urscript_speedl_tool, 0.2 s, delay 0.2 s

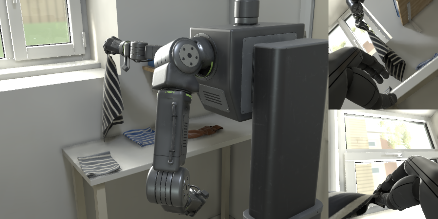R -248 189 1527, -34 38 86, -81 -59 -6, 0, tips 10 36 104, 17 40 105, 1 40 107, -10 38 102, -23 40 92. L -9 603 1168, -38 50 78, 22 87 -44, 26, tips 12 -20 104, 17 -58 105, 3 -58 105, -11 -59 102, -23 -60 92. Base. Camera 1420, -1 29 96, 100 3 0

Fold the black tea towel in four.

speedl(in_tool([0.071, -0.061, -0.008, 0.05, -0.06, -0.08]), a=5) # right
rq_move(255) # right
set_thumb([0.000, 0.000, 0.000]) # right
set_index([0.000, 0.000, 0.000]) # right
set_middle([0.000, 0.000, 0.000]) # right
set_ring([0.000, 0.000, 0.000]) # right
set_little([0.000, 0.000, 0.000]) # right
speedl(in_tool([0.000, 0.000, 0.000, 0.00, 0.00, 0.00]), a=5) # left
rq_move(174) # left
set_thumb([0.000, 0.000, 0.000]) # left
set_index([0.000, 0.000, 0.000]) # left
set_middle([0.000, 0.000, 0.000]) # left
set_ring([0.000, 0.000, 0.000]) # left
set_little([0.000, 0.000, 0.000]) # left
set_base([0.000, 0.000, 0.00])
